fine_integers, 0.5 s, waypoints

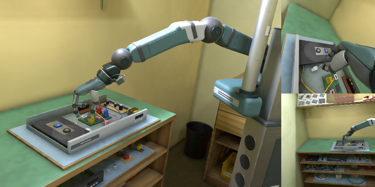R 8 786 78, -12 7 -99, 12 99 6, 12, tips 15 28 124, 15 66 126, 7 43 74. Base. Camera -882 891 490, 89 -31 -33, -29 -95 10
813,78586,7840,-1703,-30112,-1006,1195,1522,2755,12410,1530,6592,12553,671,4309,7365,0,0,0

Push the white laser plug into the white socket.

344,77745,6925,2272,-31937,-2822,869,1484,2879,12454,1491,6454,12516,658,4308,7417,-2,0,2
